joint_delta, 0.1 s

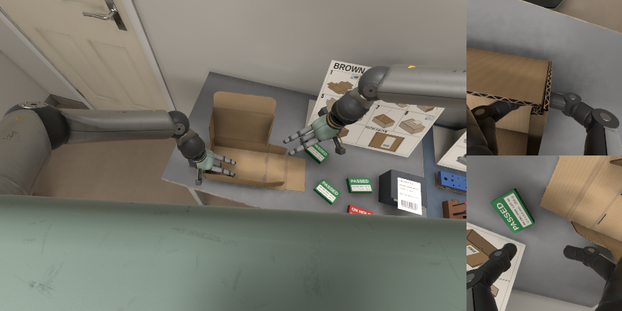R joints 85 48 -119 99 -49 -9 26, 501 -261 130, 9 10 -99, -39 92 6, 59, tips 0 -46 144, 23 103 129, 0 31 132, -23 102 129. L joints 55 33 -100 93 -51 -30 48, 420 120 13, 7 -10 -99, 4 99 -10, 7, tips 0 11 129, 23 -103 129, 0 -14 131, -23 -102 129. Torso joints 917. Base. Head 3 66. Camera 115 2 820, 41 2 -91, 5 -100 0

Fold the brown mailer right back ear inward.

R478436516428453481618491t500509488i500500500m500498499r500501500 L498496500500491488516493t500489491i500505504m500521486r500505504 B500500500 E499499
